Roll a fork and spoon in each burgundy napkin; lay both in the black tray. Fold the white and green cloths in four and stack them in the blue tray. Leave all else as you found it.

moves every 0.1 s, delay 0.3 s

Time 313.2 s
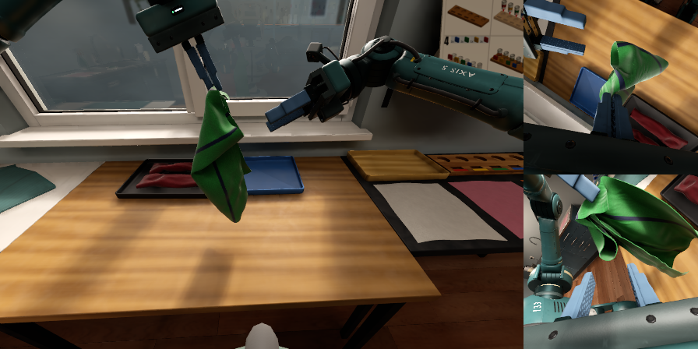C536 R501530335412540476507563577046e600523294 L478519346533594508409534476002e413507297 E500535

R496500499487506494500
R497500498487505495500
R497500498487505495500
R497500499487506495500
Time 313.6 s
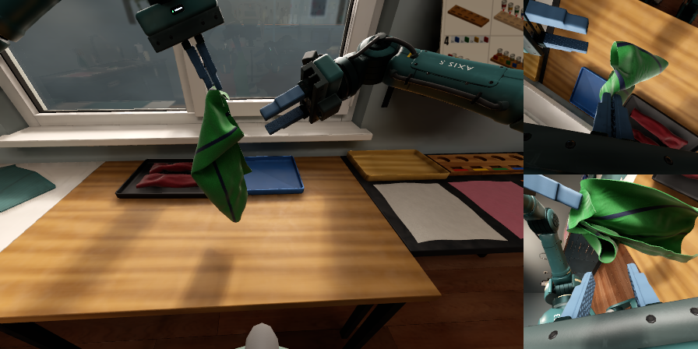C536 R500530335413542475519577561046e598520295 L478519346533594508409534476002e413507297 E500535

R497499499487506495500
R497499499487505495500
R495500498488505495500
R489505496491504496500
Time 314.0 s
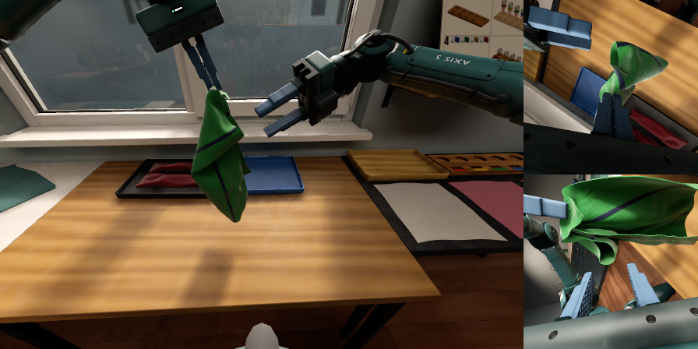C536 R498530334414543473531586540046e597518295 L478519346533594508409534476002e413507297 E500535

R483509494495502498500
R480510493
R481510493
R485508494500500500500
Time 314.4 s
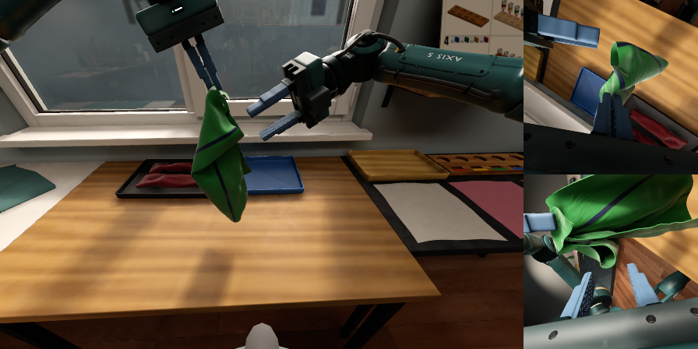C536 R494531332415544472537589528046e594517296 L478519346533594508409534476002e413507297 E500535

R489506496
R494503499
R498501500
R500500500
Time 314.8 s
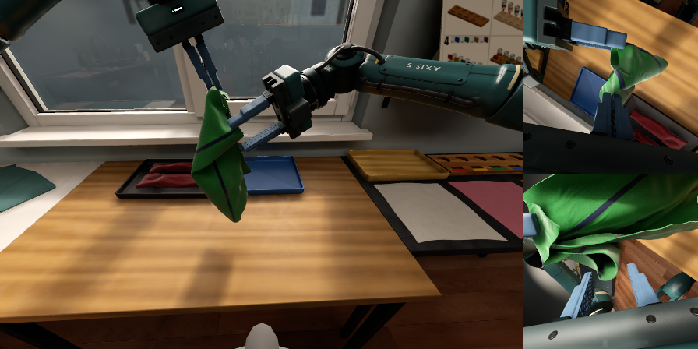C536 R486535330415544472537589528046e591517298 L478519346533594508409534476002e413507297 E500535

hold
R500500500500500500460
R500500500500500500460
R500500500500500500460
R500500500500500500464
hold
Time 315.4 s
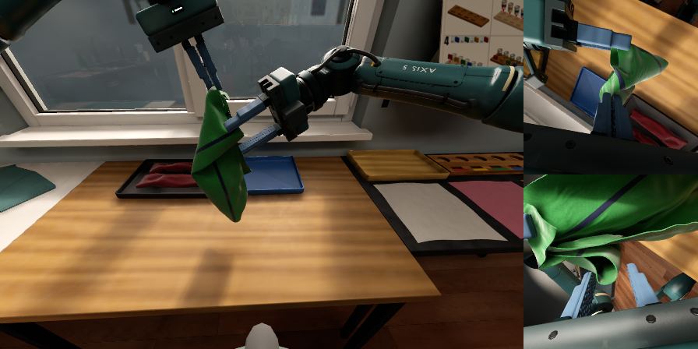C536 R486535330415544472537589528036e591517298 L478519346533594508409534476002e413507297 E500535

hold
hold
hold
hold
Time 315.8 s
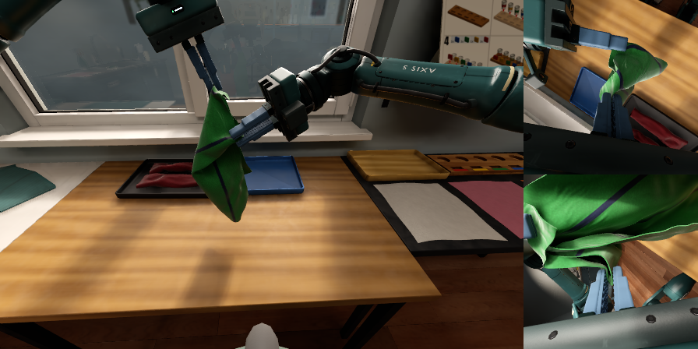C536 R486535330415544472537589528003e591517298 L478519346533594508409534476002e413507297 E500535

hold
hold
hold
hold
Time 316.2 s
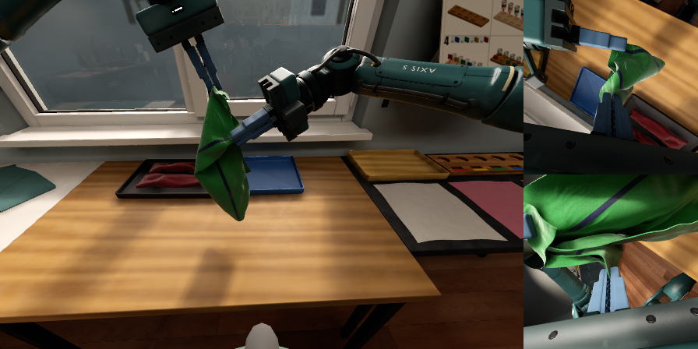C536 R486535330415544472537589528002e591517298 L478519346533594508409534476002e413507297 E500535

hold
hold
hold
hold
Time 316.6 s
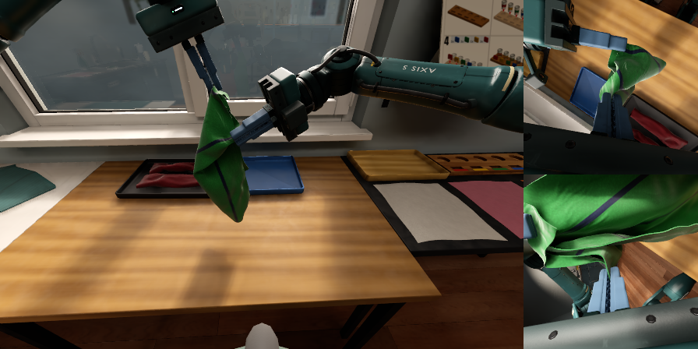C536 R486535330415544472537589528002e591517298 L478519346533594508409534476002e413507297 E500535

hold
hold
hold
hold
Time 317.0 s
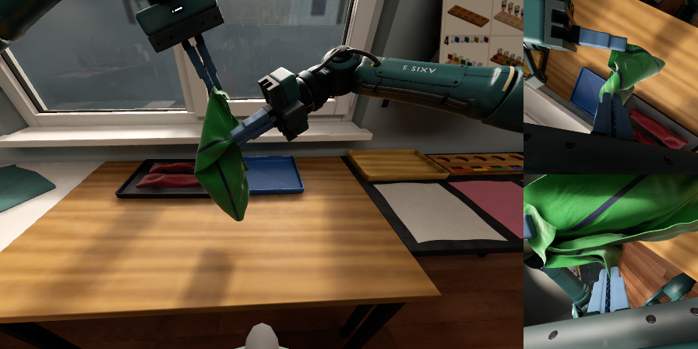C536 R486535330415544472537589528002e591517298 L478519346533594508409534476002e413507297 E500535

hold
R501499500501499499500 L501500499500499500500
R502499500503499498500 L501500498500498499500
R503499499504498498500 L501500498499496499500
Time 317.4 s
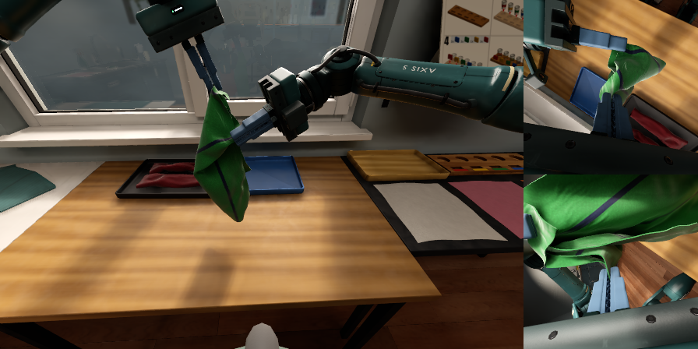C536 R486535330415544472537589528002e591517298 L478519346533594508409534476002e413507297 E500535

R504499499505497497500 L501500498499495498500
R506499499506496496500 L502501497499494498500
R506499499507495495500e497489497 L502501496498493498500
R507498499509495494500 L503501496498491497500
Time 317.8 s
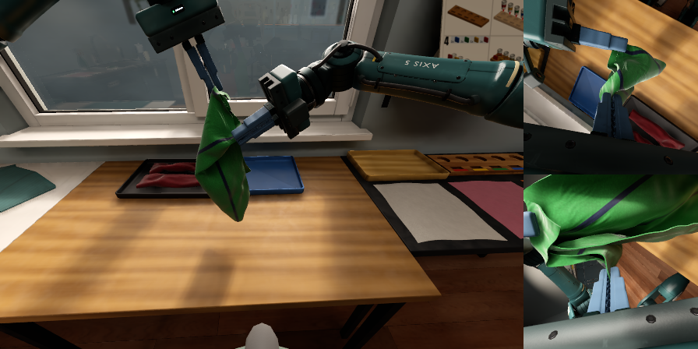C536 R488535330418550472539585535002e591516297 L478519345534593510412536469002e412507297 E500535

R508497499510494493500 L503501495498490497500
R509497499511493493500 L503501495497489497500
R509497499511493493500 L503501495497489497500
R509497499511494493500 L503501495497489497500e494497495
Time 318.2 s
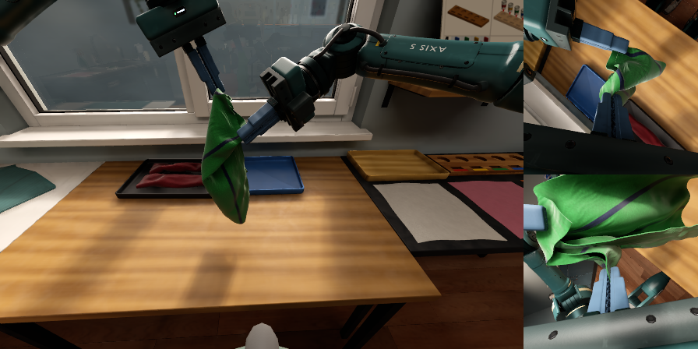C536 R491534329424559473543577548002e589511296 L480520343536592512418538458002e410508296 E500535

R509497499511494493500 L503501495498488496500
R509498500511493493500 L503501495498488496500
R509497500511493493500 L503501495497489497500
R510497500511493493500 L503501495497489497500
